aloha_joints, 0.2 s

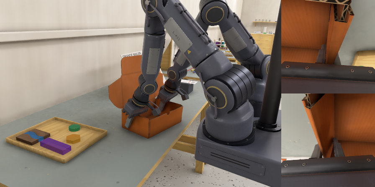R joints -63 66 -50 119 39 7 -1, 447 -104 49, 40 -22 -89, 12 98 -18, 24. L joints -17 48 -12 119 -126 15 126, 477 128 30, 43 -4 -90, 10 100 0, 10. Torso joints 514. Base. Camera -119 885 462, 56 -78 -29, -81 -59 2
[-0.303, 0.835, -0.204, 2.072, -2.206, 0.254, 2.199, 0.09, -1.107, 1.156, -0.877, 2.071, 0.686, 0.119, -0.022, 0.22, 0.514, 0.000, 0.000, 0.000]

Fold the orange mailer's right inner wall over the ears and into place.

[-0.287, 0.838, -0.184, 2.075, -2.225, 0.273, 2.213, 0.07, -1.084, 1.200, -0.850, 2.069, 0.695, 0.069, -0.013, 0.18, 0.512, 0.000, 0.000, 0.000]
